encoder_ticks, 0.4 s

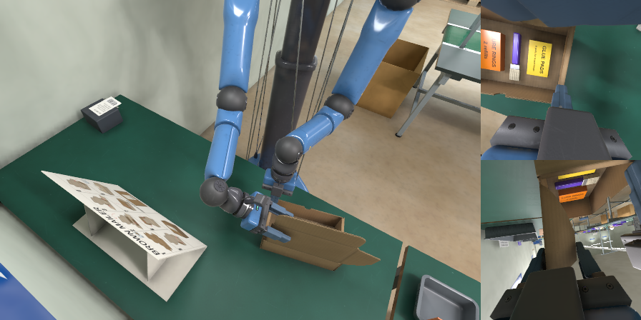R joints -3 27 62 65 -83 92, 610 9 184, 7 90 -42, -100 8 0, 59. L joints -33 12 91 -5 -91 24, 488 -22 92, 22 -3 -98, -13 -99 0, 0. Torso joints 759. Base. Camera 933 -99 841, -63 -6 -78, -16 99 5
2019,2360,2749,2789,1099,3098,59,1677,2184,3079,1990,1011,2327,0,759,0,0,2048

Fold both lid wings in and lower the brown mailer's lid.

2021,2374,2726,2790,1093,3085,47,1678,2183,3065,1990,1020,2327,0,758,0,0,2048
